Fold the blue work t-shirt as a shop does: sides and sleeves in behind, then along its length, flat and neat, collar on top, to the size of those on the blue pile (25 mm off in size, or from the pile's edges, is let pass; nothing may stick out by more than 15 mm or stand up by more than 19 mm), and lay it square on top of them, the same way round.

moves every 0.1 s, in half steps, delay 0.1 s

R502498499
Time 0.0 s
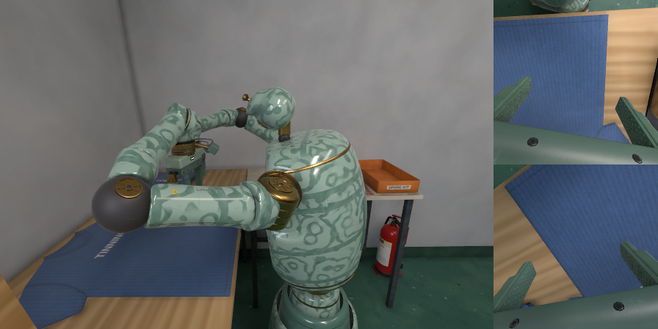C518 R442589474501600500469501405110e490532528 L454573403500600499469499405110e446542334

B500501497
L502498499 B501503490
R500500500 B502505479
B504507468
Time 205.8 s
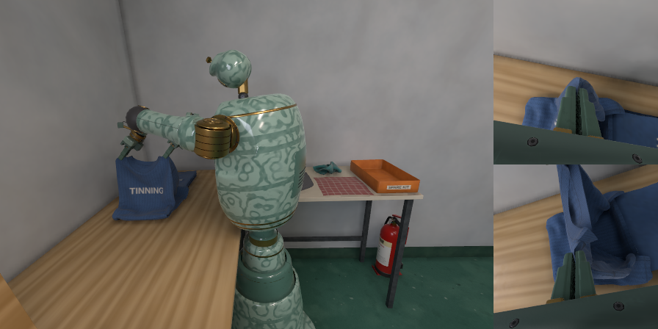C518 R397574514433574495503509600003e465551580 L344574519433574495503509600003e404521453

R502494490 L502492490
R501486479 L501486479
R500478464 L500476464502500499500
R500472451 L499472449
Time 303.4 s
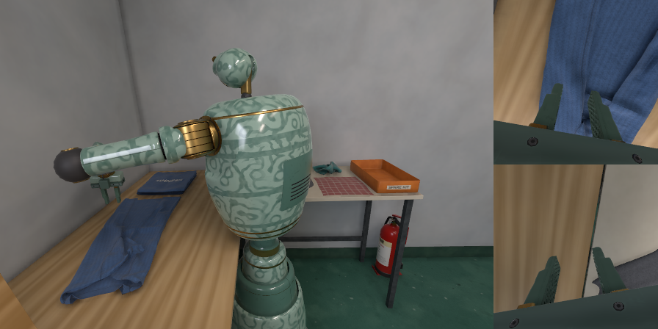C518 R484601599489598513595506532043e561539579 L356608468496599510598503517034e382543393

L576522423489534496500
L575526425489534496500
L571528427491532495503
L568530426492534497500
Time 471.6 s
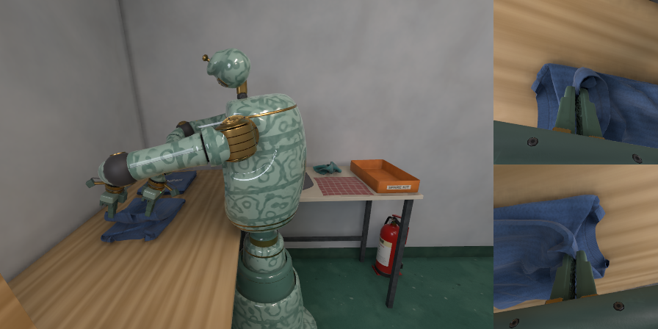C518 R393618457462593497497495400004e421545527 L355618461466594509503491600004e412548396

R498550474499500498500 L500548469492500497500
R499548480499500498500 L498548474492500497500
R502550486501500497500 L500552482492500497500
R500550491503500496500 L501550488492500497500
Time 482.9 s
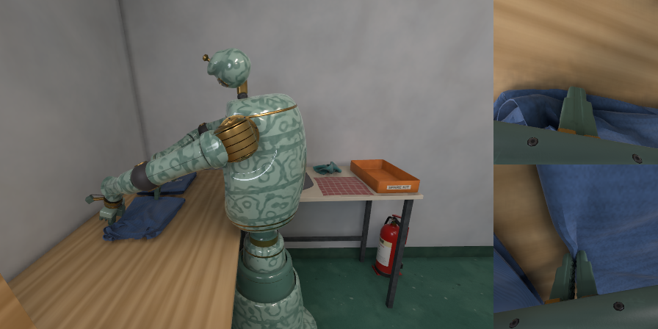C518 R374634526476597500497499400005e438553570 L346637471466593517503483598000e417561418

R499498507
hold
hold
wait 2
L501492497
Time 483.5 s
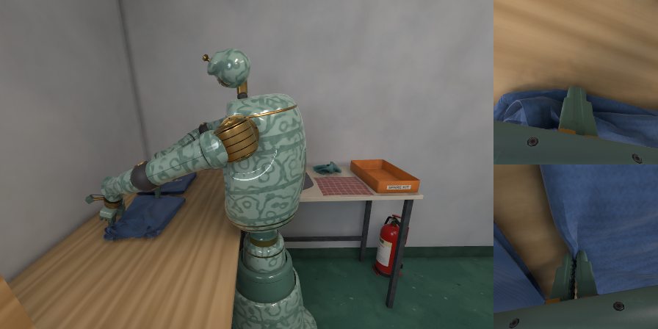C518 R374633528476597500497499400005e439553571 L346637471466593517503483598000e417561418

L503476496
L505454497
L512440496
L527442496501500493500
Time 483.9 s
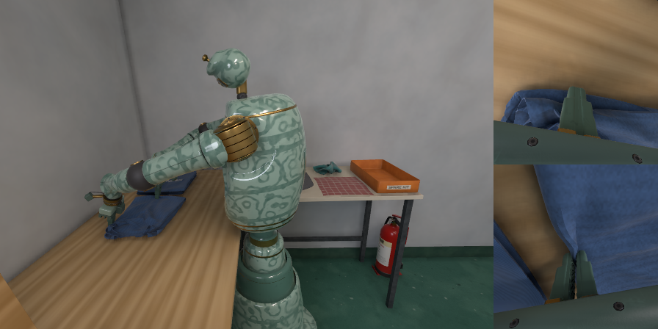C518 R374633528476597500497500400005e439553571 L346632471466593517503483599000e416558414

L545456491498502487500
L573468489497504481500
L598474485497504479500
L612480483497502479500
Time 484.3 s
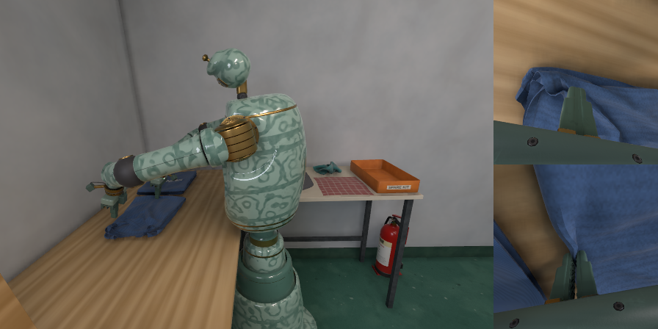C518 R374633528476597500497500400005e439553571 L355623469473595516503484599000e413552404

L615488484497502479500
L609498486496504478500
L602506485496504478500
L599514484496502478500
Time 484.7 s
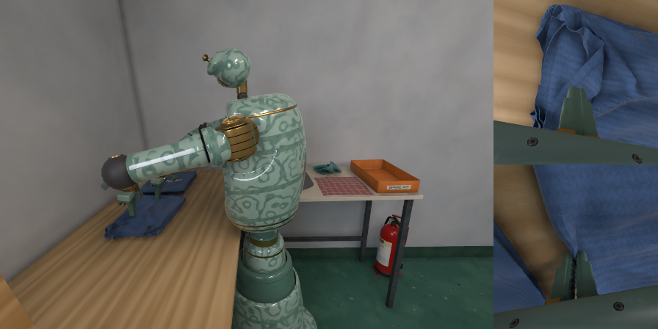C518 R374633528476597500497500400005e439553571 L377620465486598514503486599000e413548392

L598518485496502478500
L587522486497502479500
L573522489497502484500
L552518492498502487500
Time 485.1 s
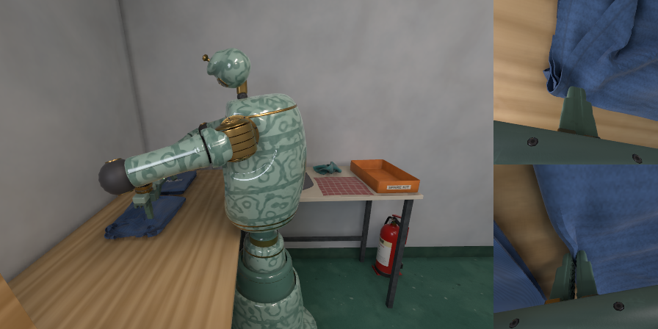C518 R374633528476597500497500400005e439553571 L396623462501599511503489599000e415550387

L536514496498502492500
L519508497
L506502499499500498500
hold
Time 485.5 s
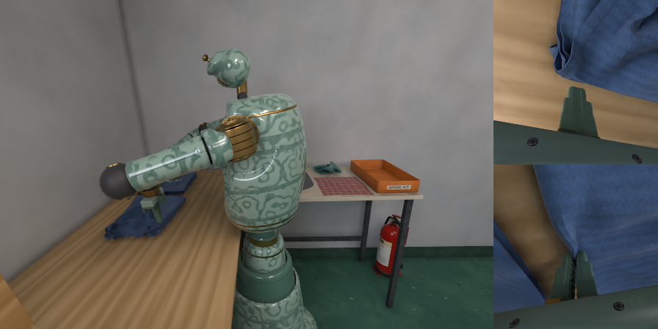C518 R374633528476597500497500400005e439553571 L404626461506599510503490599000e416552386

hold
hold
hold
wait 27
L505526502
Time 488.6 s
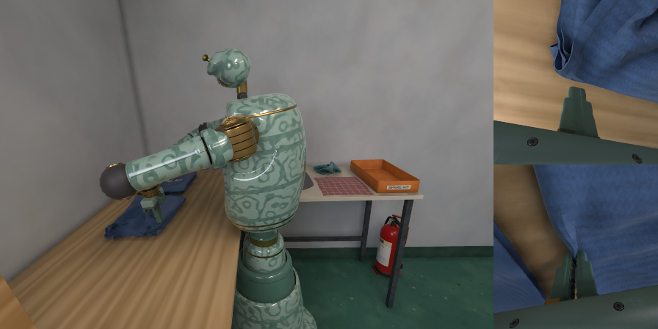C518 R374633528476597500497500400005e439553571 L404626461507599510503490599000e415552386

L507552501
L507560501
L502548499
L500528500
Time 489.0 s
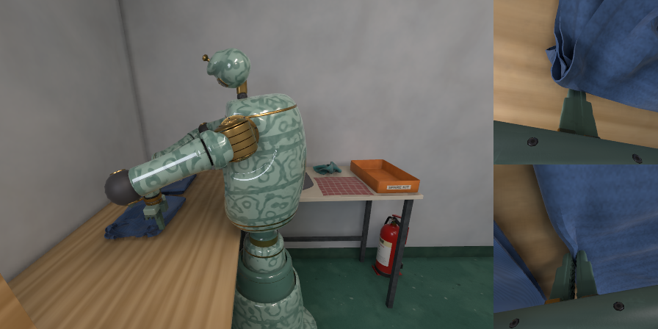C518 R374633528476597500497500400005e439553571 L405636461507599510503490599000e417557387

hold
L502502499
hold
hold
R501498506
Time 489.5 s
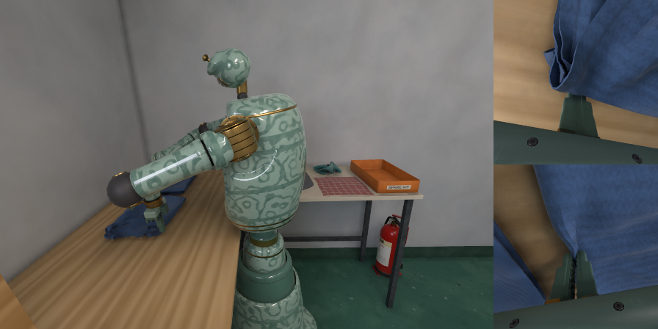C518 R374633528476597500497500400005e439553571 L405638461507599510503490599000e417559388

R502496513
R501494515
R501494515
R500496513
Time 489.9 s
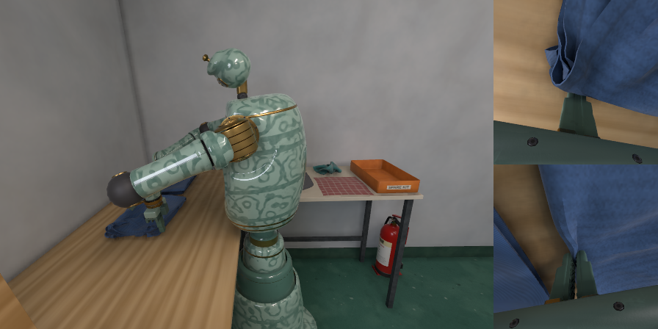C518 R374633530476597500497500400005e440552572 L405638461507599510503490599000e417559388

R500498513
R500498509
hold
hold
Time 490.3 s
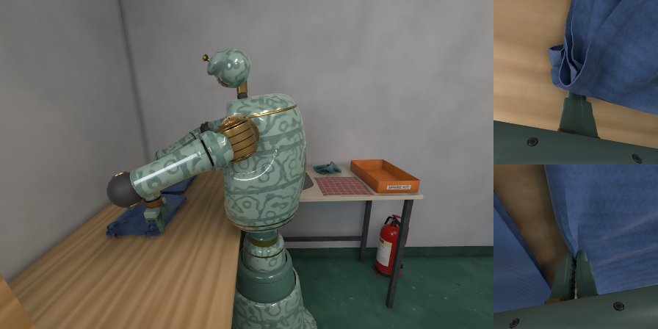C518 R374632532476597500497500400005e440552573 L405638461507599510503490599000e417559388

hold
L502490499
L503474501
L503454501
L503440501
L490438503503498505500
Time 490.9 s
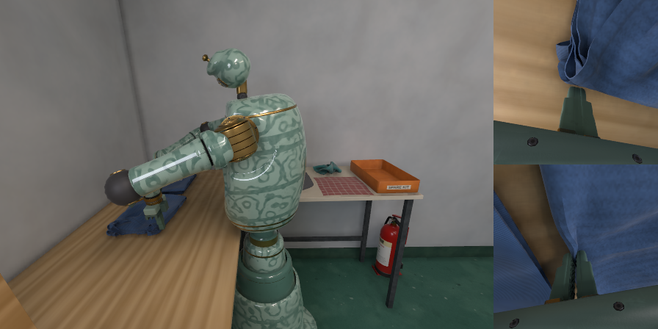C518 R374632532476597500497500400005e440552573 L405633461507599510503490599000e416556387

L474446506505498511500
L444454514506498517500
L419462520507498519500
R501500502 L401472525508498521500
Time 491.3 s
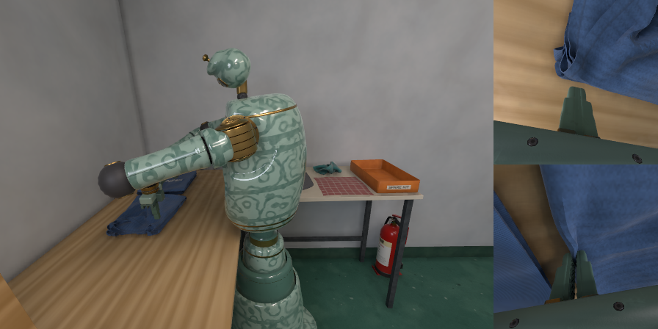C518 R374632532476597500497500400005e440552573 L399622462500599513503487599000e415550385

L397480526506498521500
L402490528506496521500
L411496528505496520500
L424500526504496518500
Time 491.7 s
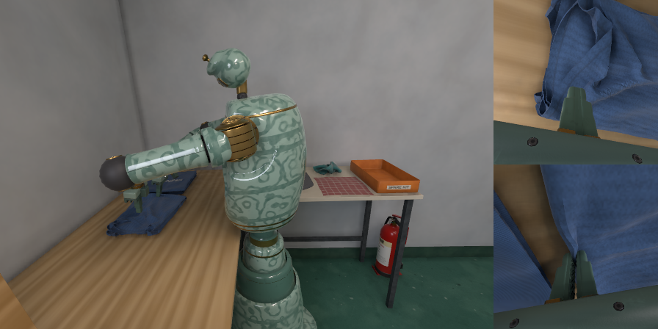C518 R374632532476597500497500400005e441552574 L379617468485597518503483598000e413548391

L436500525503498516500
L453500519504498513500
L470500512503498510500
L486500507
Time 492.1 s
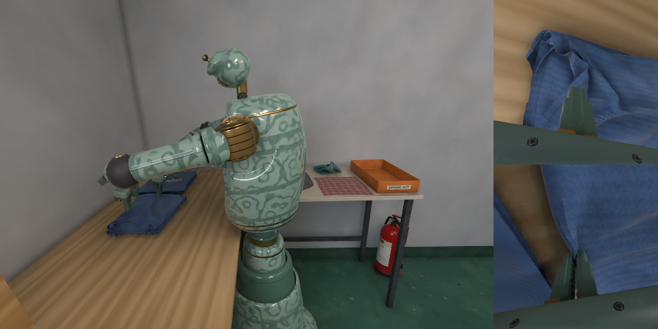C518 R374632532476597500497500400005e441552573 L365617473475595520503480598000e413550398

hold
hold
hold
hold
hold
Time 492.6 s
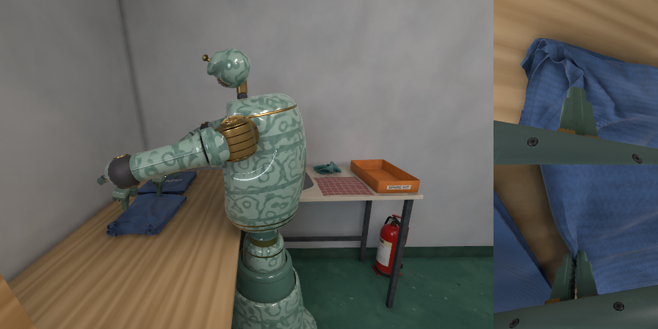C518 R374632532476597500497500400005e441552573 L363617474473594521503479598000e413550400

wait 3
L493538517
L485576532
L490588529
L495572516
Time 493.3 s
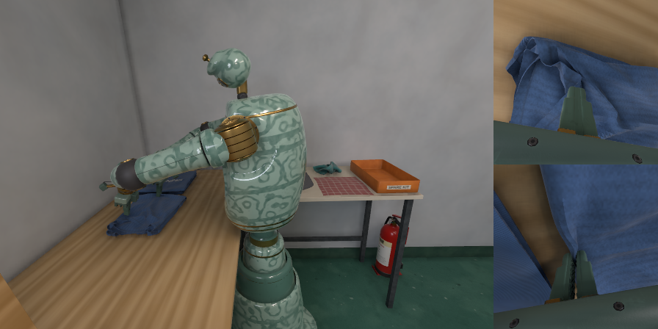C518 R374633532476597500497500400005e441552573 L361627478473594521503479598000e414555406

L499544498
L499518485
L496504473
L494502465
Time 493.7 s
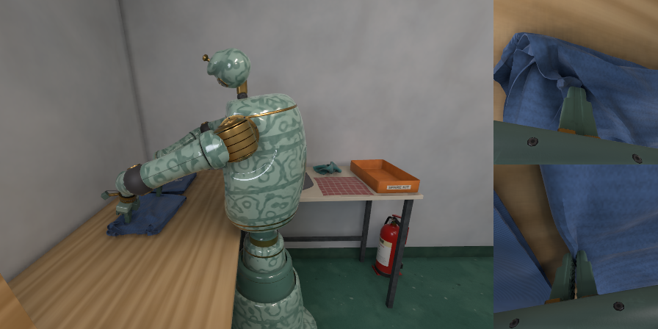C518 R374632532476597500497500400005e441552574 L361635478473594521503479598000e416561410

L493500459
L493500459
L492500462
L492496466
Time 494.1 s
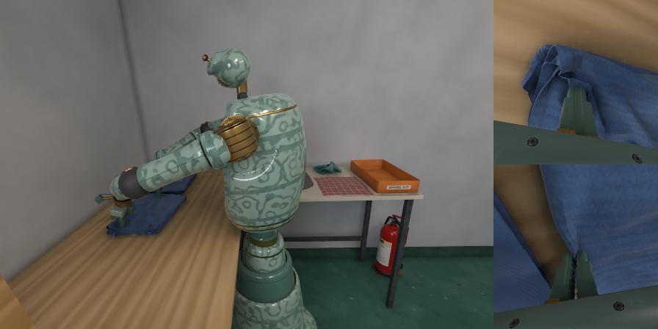C518 R374632532476597500497500400005e441552574 L359635470473594521503479598000e416560403

L496472478
L499446489500500500520
L496428497
L494424501
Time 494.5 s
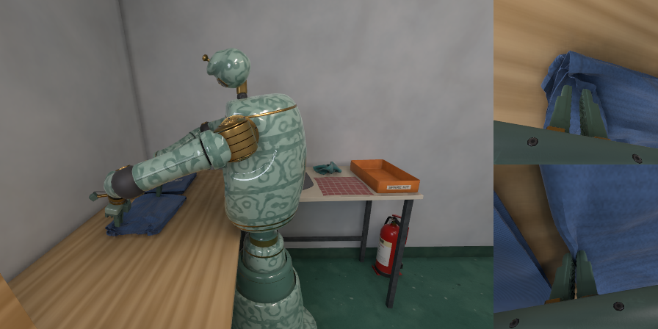C518 R374632532476597500497500400005e441552574 L358628465473594521503479598020e415557397

L494448501
L498480501
hold
hold
L501508506497500499505
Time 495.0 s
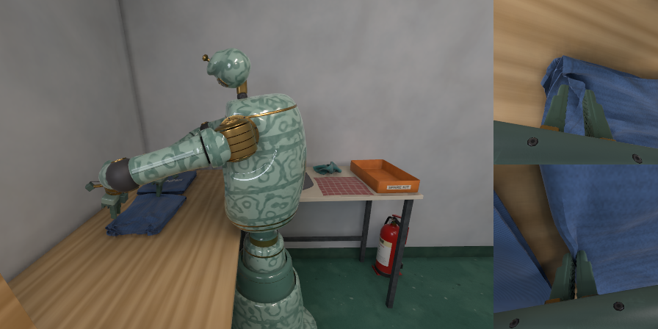C518 R374633532476597500497500400005e441552573 L357620466473594521503479598020e413551396

L500516513496500500511
L500522518494500501500
L498520519494500501516
L500520518494500501500
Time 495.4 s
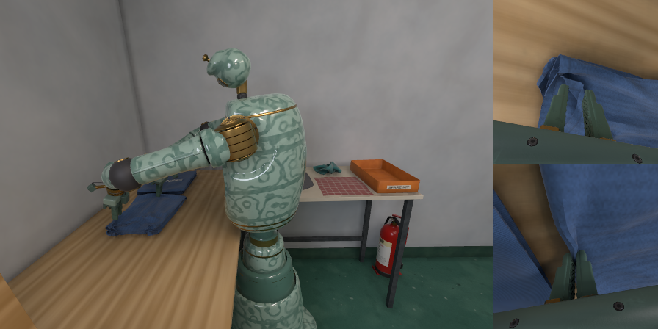C518 R374633532476597500497500400005e441552573 L357623468473595518503482598020e413553400

L501520515494500501500
L501512511
hold
hold
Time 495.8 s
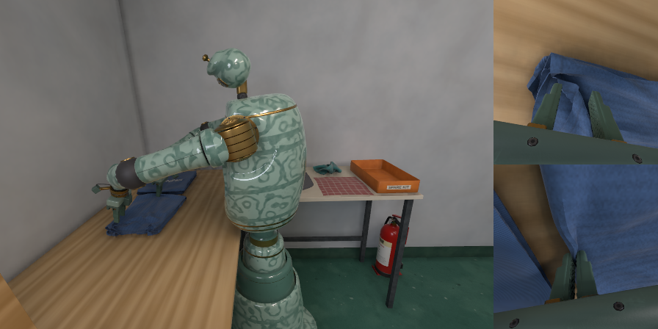C518 R374633532476597500497500400005e441552573 L356627471473595514503486599036e414554406

hold
hold
L501512502496500500500
L502524504488500499500
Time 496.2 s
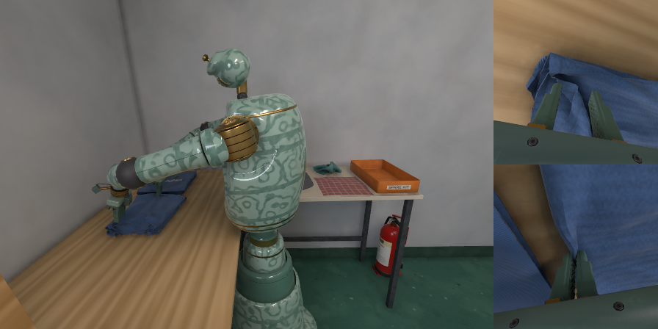C518 R374632532476597500497500400005e441552573 L356626471473595514503486599036e414554406

L501530506487500500500
L501526506487500500503
L502526504487500500500
L502524504487500502500
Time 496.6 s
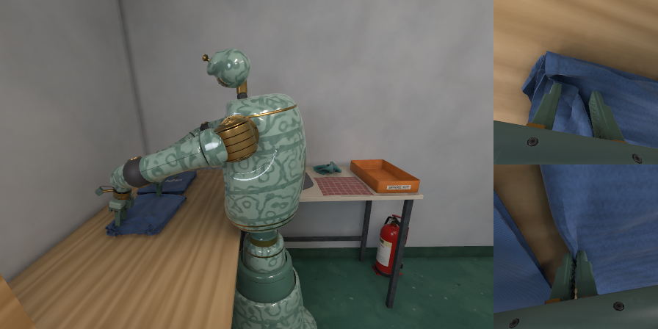C518 R374633533476597500497500400005e441552573 L356632472473596506503494600039e415556414

L502516504492500502500
L501504502498500501497
L500500500500500500500
hold
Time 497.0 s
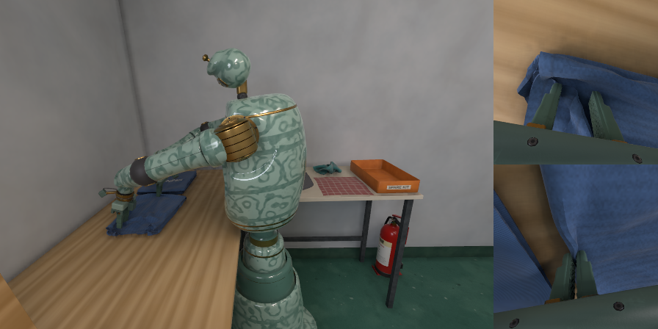C518 R374632532476597500497500400005e441552573 L356635473472596501503500600036e416558420

hold
hold
hold
L501500497500500500496
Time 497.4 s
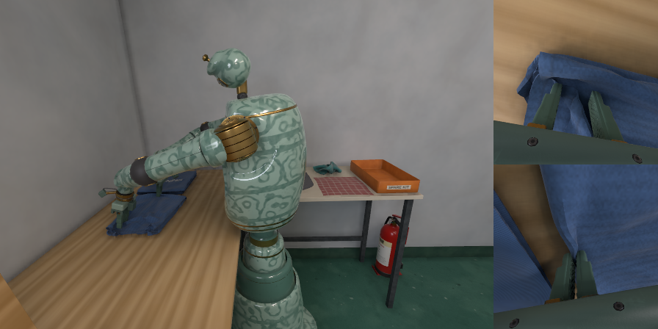C518 R374632532476597500497500400005e441552573 L356635473472596501503500600036e416558420

L500500496500500500490
L500500496
L502498495500500500495
L502498495
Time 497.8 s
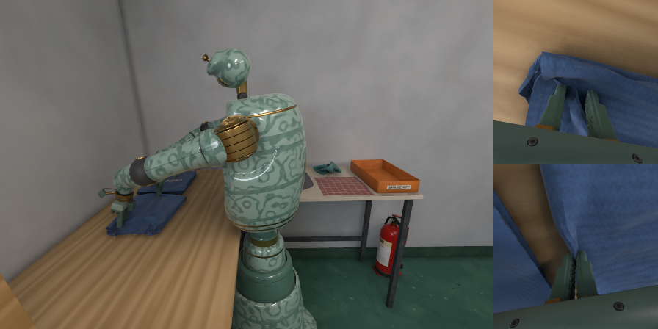C518 R374632532476597500497500400005e441552574 L356635472472596501503500600022e416558420

L501500493500500500495
hold
L499500494500500500494
L500500496
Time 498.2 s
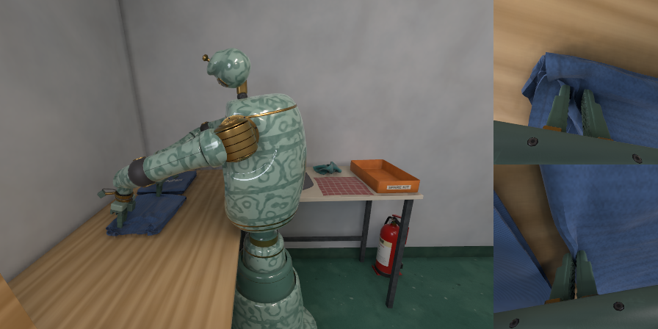C518 R374632532476597500497500400005e441552574 L356635471472596501503500600011e416557418

L501500493500500500495
L501500493500500500495
hold
L501500493
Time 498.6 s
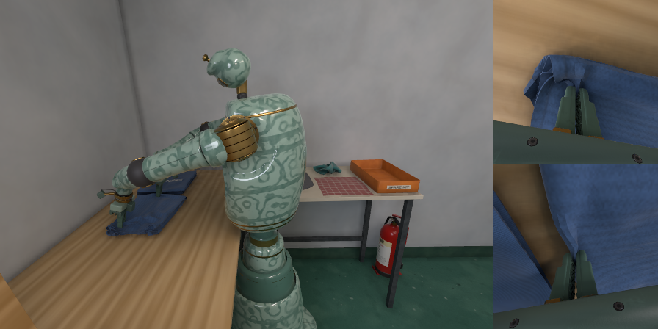C518 R374632532476597500497499400005e441552573 L356635470473596501503499600004e416557417

L501500493
L500500491498500501500
L500500491
hold
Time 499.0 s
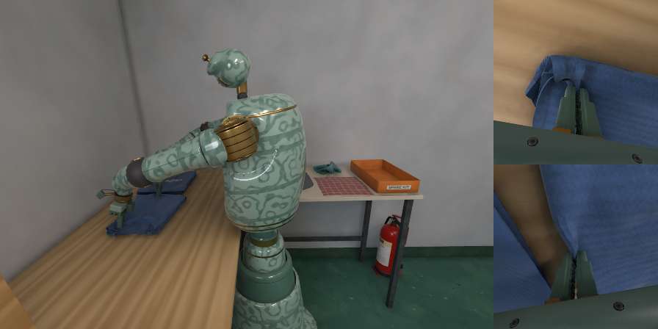C518 R374632532476597500497499400005e441552573 L356635470472596501503500600004e415557416

hold
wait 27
L500496496500500500496
L502492495
L502490495
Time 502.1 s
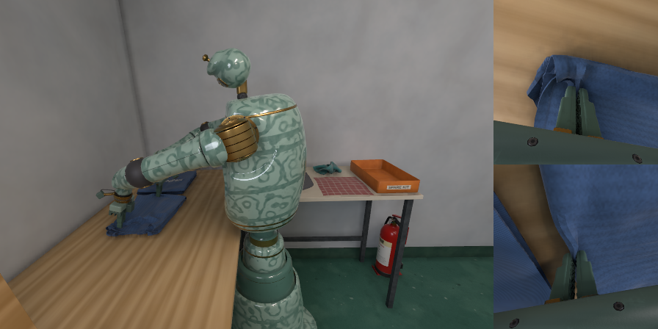C518 R374632532476597500497499400005e441552573 L356635469472596502504499600003e415557415

L501490493498498501509
L502490490
L501490488497500499509
L502490486
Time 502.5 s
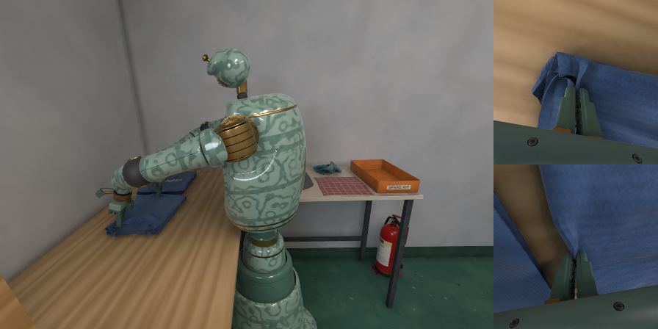C518 R374632532476597500497499400005e441552573 L357633468472596501503499600004e415556413

L503490483500500500509
L503492479
L502494477498500501509
R502498504503502501500
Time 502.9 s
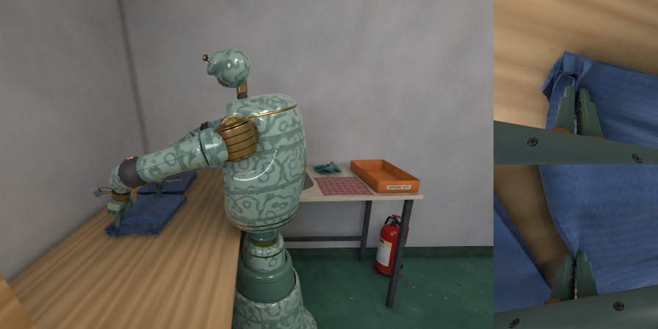C518 R374632532476597500498499400005e441552573 L357631465472596502503499600006e414554409

L500498491498500501509
L499500494
L499500494497498499509
L499500494497498499500
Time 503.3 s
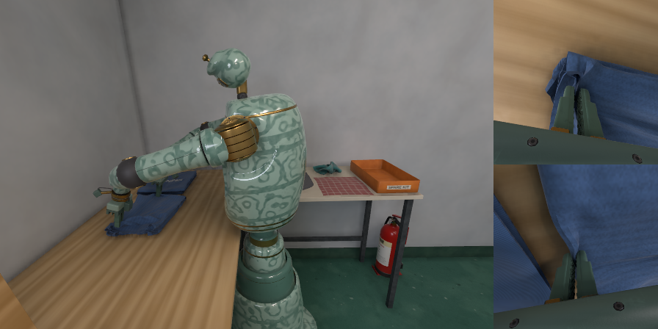C518 R374632532475597500497499400005e441552573 L357631464472596502504499600007e414554407

L499500494498500501509
hold
L500500496498500501509
hold
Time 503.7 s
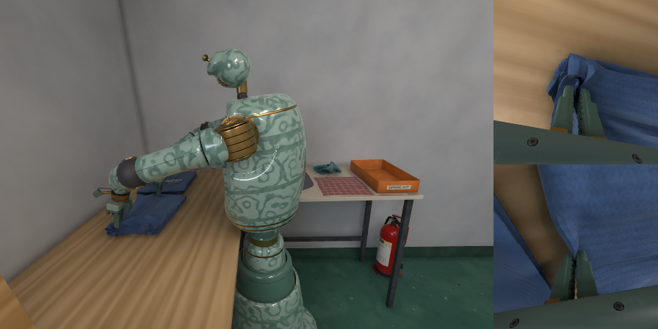C518 R374632532475597500497500400005e441552573 L357631464472596502503499600008e414554407

L500498496498500501509
L500498496
L500500496498500501509
hold
L500500496499500498509
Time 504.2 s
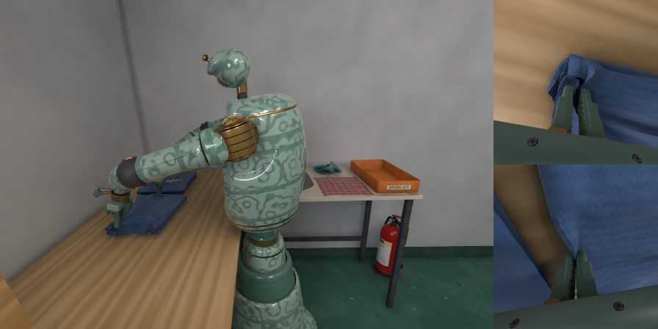C518 R374632532475597500497500400005e441552574 L357631464472596502503499600009e414554407

L500500496499500498510
L499504494498498501505
L502506495498500501503
L502508490
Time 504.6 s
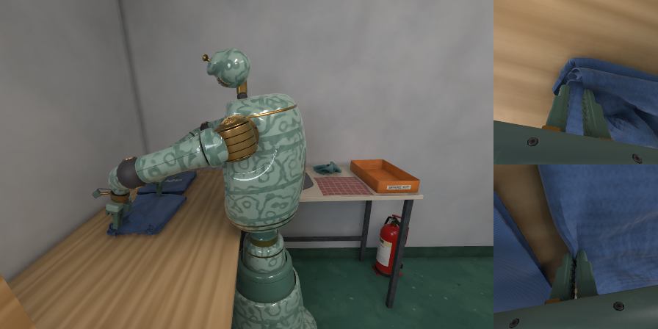C518 R374632533476597501497500400005e441552574 L357632463472596501503500600014e414554407

L502508486500500500503
L501504484
L499500485
hold
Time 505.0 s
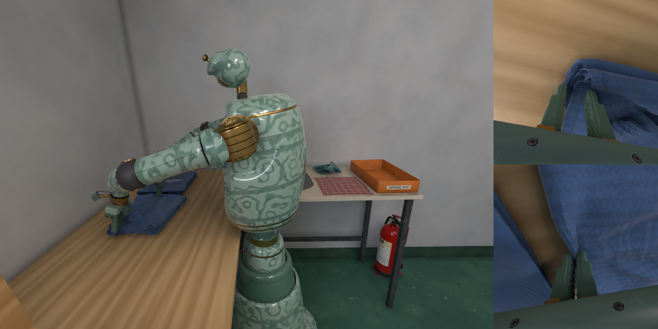C518 R374632532476597501497500400005e441552574 L357633460472596501503500600024e414555405

L501498497
hold
hold
L499486498
L496472497
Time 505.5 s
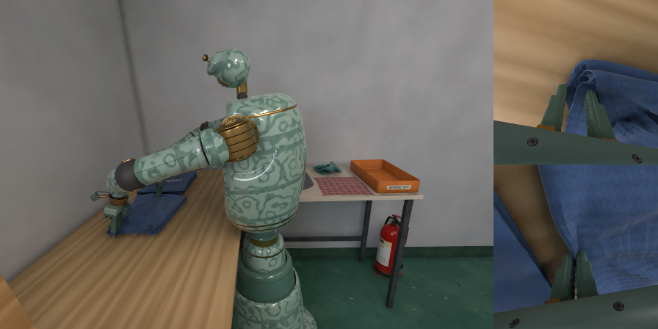C518 R374632532476597501497500400005e441552574 L357633460472596501503500600024e414555404

L493458499503500501500
L487450502505500502504
L479448506508500503500
L471452510511500504500
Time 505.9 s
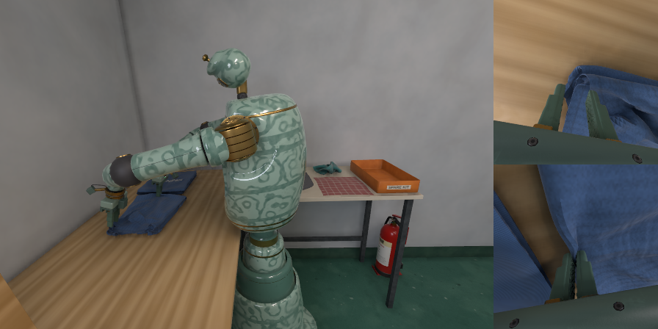C518 R374632532476597501497500400005e441552574 L355624460471596503503498600028e413551402

L472462511511500504500
L477474512508500503500
L487486509
L495494503501500502503
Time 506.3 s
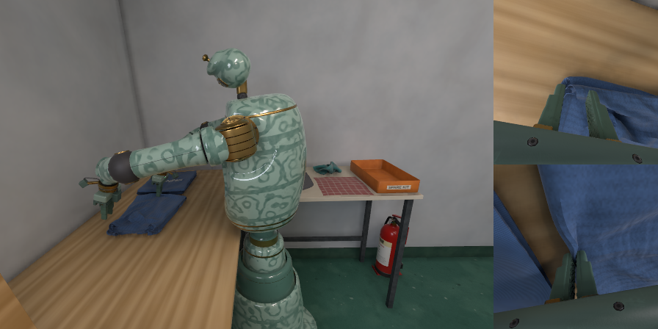C518 R374632532476597501497500400005e441552574 L349618462470595509503491600028e412548402

hold
hold
hold
hold
R500500500500500500510
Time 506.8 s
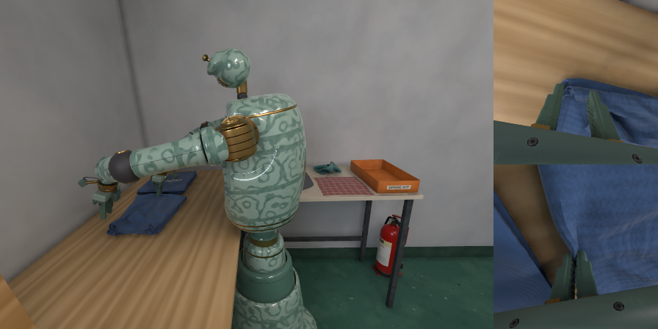C518 R374632532476597501497500400005e441552574 L349617462469595509503491600031e412548402

R500500500500500500509
hold
R502498499
R502498499500500500508
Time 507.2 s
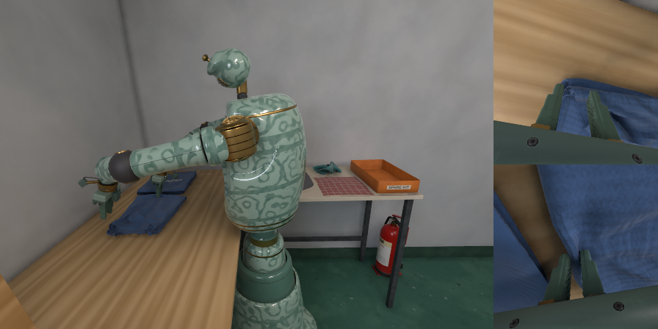C518 R374633532476597501497500400014e440552573 L349617462469595509503491600031e412548402

R500496500
R502488499500500500507
R504474498
R506460495e500474509
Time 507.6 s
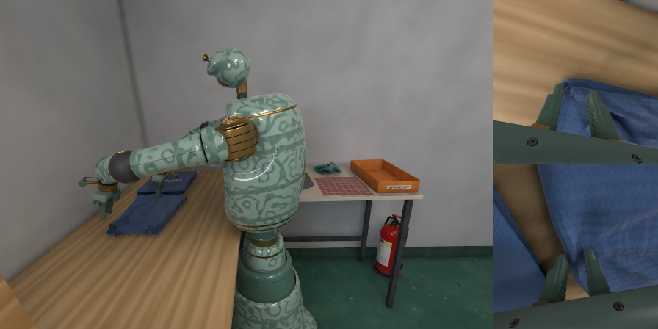C518 R374631532476597501497500400023e441552574 L349617462469595509503491600031e412548402

R507450492500498500500e501468511 L502498499500498500500
R511452486500492500500 L502498499505490497500
R516466479498480501503 L502500499511478495500
R521478470498470501500 L502500499517470494500
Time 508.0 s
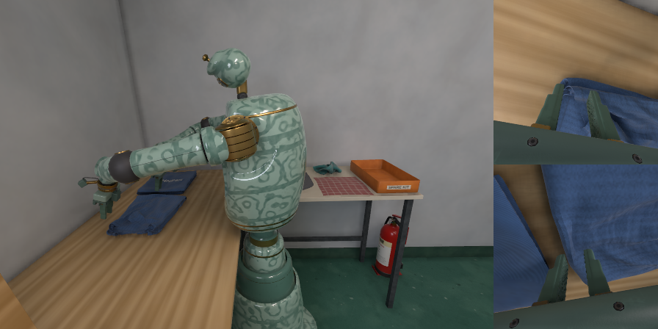C518 R375622530475597500501500400026e441546576 L349617462470595510498489599031e412548402

R523484464498468501500 L502500499519466493500
R523486457496468502500 L503500496518466491500
R523488453496468502500 L504502498518466491500
R526490449498468501500 L504502498519466493500
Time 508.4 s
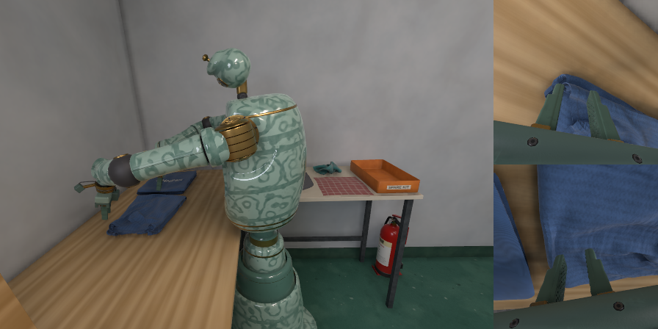C518 R380618522475596492524498403026e442545577 L349618462473595515474478594031e413550400

R526490445498468501503 L504502498519466493500
R525492443496468502500 L503502496519466493500
R524494441496468502500 L504502498519466493500
R524496439498468501500 L504502498516466492500
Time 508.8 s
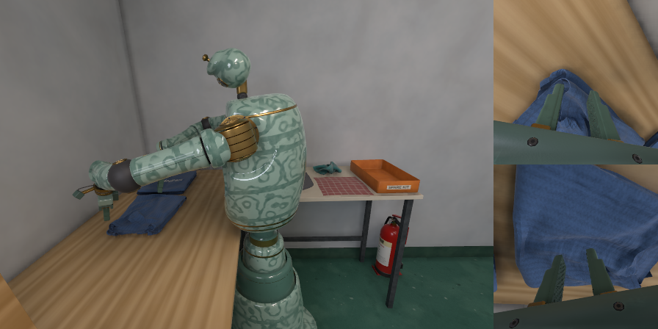C518 R385617511476596485546497411029e441546576 L350618461473594521450468580031e414553397

R524496439498468501500 L501502497516468492500
R523498442497468504500 L504504498518468491500
R520498446498468505503 L504504498518466491500
R517500445499466507500 L504502498516466492500
